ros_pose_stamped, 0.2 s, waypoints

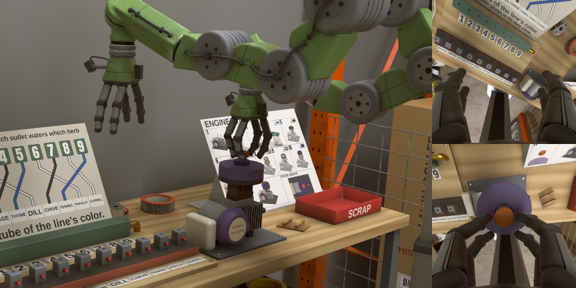R 429 -227 234, 0 0 -100, -42 -91 0, 38, tips 19 -27 147, 18 27 147, -18 27 147, -18 -26 147. L 628 50 327, 0 0 -100, 14 -99 0, 126, tips 18 74 147, 18 -74 147, -18 -74 147, -18 74 147. Base. Camera -265 1408 635, 42 -88 -21, -90 -44 5
right_pose: {position: {x: 0.4288, y: -0.2270, z: 0.2345}, orientation: {x: -0.977, y: 0.215, z: 0.000, w: 0.001}}
right_gripper: {position: 0.0385}
right_thumb: {thumb_x: 0.0186, thumb_y: -0.0270, thumb_z: 0.1468}
right_index: {index_x: 0.0184, index_y: 0.0275, index_z: 0.1469}
right_middle: {middle_x: -0.0184, middle_y: 0.0270, middle_z: 0.1468}
right_ring: {ring_x: -0.0184, ring_y: -0.0264, ring_z: 0.1466}
left_pose: {position: {x: 0.6277, y: 0.0501, z: 0.3269}, orientation: {x: -0.997, y: -0.071, z: -0.001, w: 0.001}}
left_gripper: {position: 0.1261}
left_thumb: {thumb_x: 0.0184, thumb_y: 0.0740, thumb_z: 0.1466}
left_index: {index_x: 0.0184, index_y: -0.0741, index_z: 0.1465}
left_middle: {middle_x: -0.0184, middle_y: -0.0741, middle_z: 0.1465}
left_ring: {ring_x: -0.0184, ring_y: 0.0741, ring_z: 0.1465}
base: {forward: 0.0000, left: 0.0000, turn_left: 0.000}

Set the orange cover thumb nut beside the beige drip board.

right_pose: {position: {x: 0.4349, y: -0.2196, z: 0.2348}, orientation: {x: -0.882, y: 0.472, z: 0.001, w: 0.002}}
right_gripper: {position: 0.0381}
right_thumb: {thumb_x: 0.0186, thumb_y: -0.0273, thumb_z: 0.1468}
right_index: {index_x: 0.0184, index_y: 0.0280, index_z: 0.1469}
right_middle: {middle_x: -0.0184, middle_y: 0.0262, middle_z: 0.1461}
right_ring: {ring_x: -0.0184, ring_y: -0.0267, ring_z: 0.1466}
left_pose: {position: {x: 0.6278, y: 0.0501, z: 0.3268}, orientation: {x: -0.997, y: -0.071, z: -0.001, w: 0.001}}
base: {forward: 0.0001, left: 0.0000, turn_left: 0.000}
